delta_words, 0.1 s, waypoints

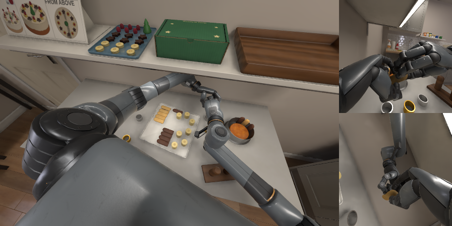R 227 483 373, 44 64 63, -26 -58 77, 19, tips 17 29 124, 25 64 125, 6 64 124, -13 40 65. L 242 509 386, 24 60 -76, -94 34 -3, 12, tips 17 -25 108, 26 -65 109, 6 -44 70, -13 -41 63. Base. Head 30 56. Camera 659, 0 83 56, 100 0 0

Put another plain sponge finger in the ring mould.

R left 1 near 1 close 6t500504500i500496500m500496500r500500501 L left 1 down 1 away 1 tipaway 0 close 2t500499499i500502499m500500500r500500501 B500500500 E496500
